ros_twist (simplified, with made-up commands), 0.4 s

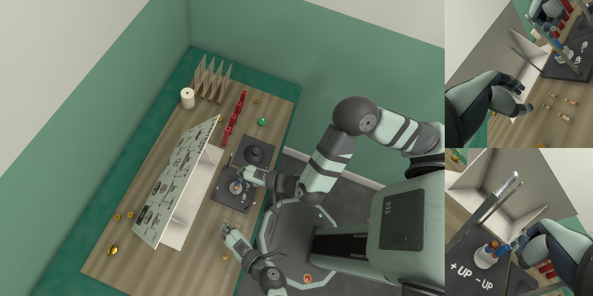R 513 -12 109, 33 2 -94, 94 -9 33, 0, tips 18 37 68, 15 40 104, 5 37 62, -8 34 56. L 486 172 110, 28 -13 -95, -86 41 -31, 30, tips 12 -18 105, 20 -60 106, 6 -60 106, -8 -34 55. Base. Camera 562 221 880, 7 -38 -92, -92 -37 8

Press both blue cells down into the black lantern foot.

right_twist: {linear: {x: 0.000, y: 0.000, z: -0.018}, angular: {x: 0.00, y: 0.00, z: 0.00}}
right_gripper: {position: 0.000}
right_thumb: {thumb_x: 0.000, thumb_y: 0.000, thumb_z: 0.000}
right_index: {index_x: 0.000, index_y: 0.000, index_z: 0.000}
right_middle: {middle_x: 0.000, middle_y: 0.000, middle_z: 0.000}
right_ring: {ring_x: 0.000, ring_y: 0.000, ring_z: 0.000}
left_twist: {linear: {x: 0.001, y: 0.000, z: 0.000}, angular: {x: 0.00, y: 0.00, z: 0.00}}
left_gripper: {position: 0.030}
left_thumb: {thumb_x: 0.000, thumb_y: 0.000, thumb_z: 0.000}
left_index: {index_x: 0.000, index_y: 0.000, index_z: 0.000}
left_middle: {middle_x: 0.000, middle_y: 0.000, middle_z: 0.000}
left_ring: {ring_x: 0.000, ring_y: 0.000, ring_z: 0.000}
cmd_vel: {linear: {x: 0.000, y: 0.000}, angular: {z: 0.000}}
